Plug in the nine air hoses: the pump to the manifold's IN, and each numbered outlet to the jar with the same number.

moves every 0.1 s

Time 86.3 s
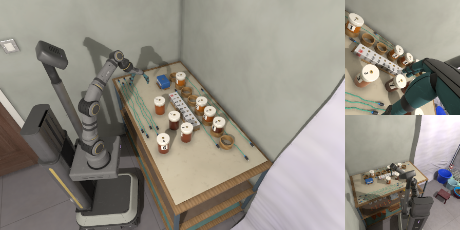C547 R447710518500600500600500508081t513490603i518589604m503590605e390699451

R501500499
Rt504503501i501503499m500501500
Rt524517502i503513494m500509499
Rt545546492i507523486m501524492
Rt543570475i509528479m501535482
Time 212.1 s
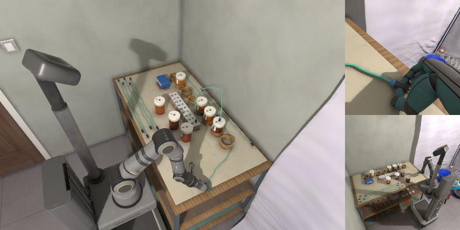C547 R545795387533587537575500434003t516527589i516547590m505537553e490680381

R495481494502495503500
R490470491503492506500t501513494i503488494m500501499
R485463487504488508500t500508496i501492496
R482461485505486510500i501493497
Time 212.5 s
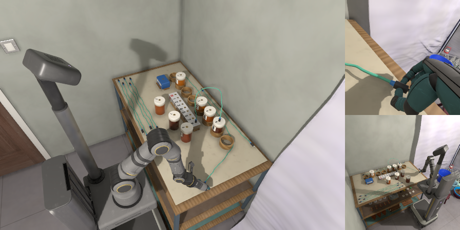C547 R542786385525587542580506441003t516527590i515548591m505538553e484671374

R481462484506485511500t500510496i502491495
R482462485506485511500t501512494i503488493
R486468488504487509500t501514493i503487492
R491475491502491507500t501516491i503485490
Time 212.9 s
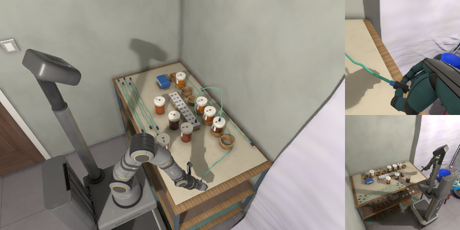C547 R535773380507586551588519456003t515527590i515547591m505538552e470661360

R494484495501494505500t502517491
R496487496501495504500t502516491
R494492498501495505500t501512494i502489493
R496489497501495504500t501510495i502490494e487507454
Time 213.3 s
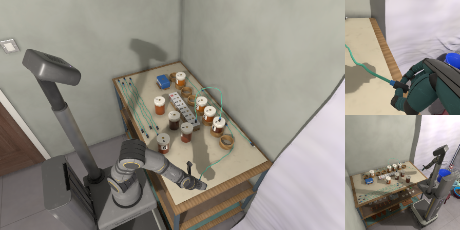C547 R533768379498586552589525462003t515527590i516548591m505538552e464660352

R498487497501496503500t501512494i502488493e486512446
R500482496502496501500t501510495i502490494e483516442
R497473495502494504500t501512494i503488493e476527431
R492459493503489508500t501514493i503487492e469538426
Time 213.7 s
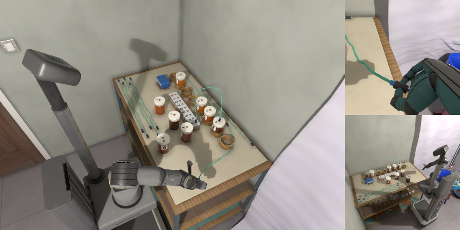C547 R531763378492585552590528467003t516527590i515548591m505538552e458665333

R489446492504485511500t501515492i503485490e468545431
R486440491504483512500t501516491e476541449
R487440494504484512500e488532467
R489441495504485512500i503485489
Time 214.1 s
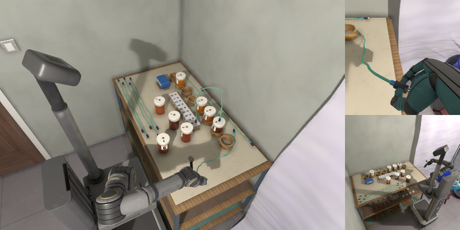C547 R526744374473581552590540484003t516527590i516547591m505538552e449678314

R494441498505488510500
R498440500506490509500
R501440503507493508500
R502440503507495508500
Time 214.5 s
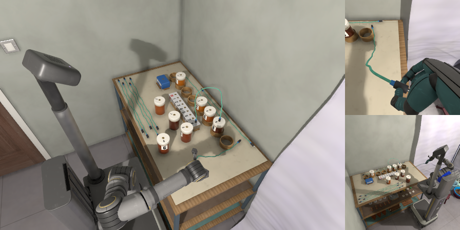C547 R524722374459574553586550497003t516527590i516547591m505538552e451681311

R503440503507496508500
R504440503507496507500e521494509
R505440504508498506500e521494510
R507442506509501505500e519494511
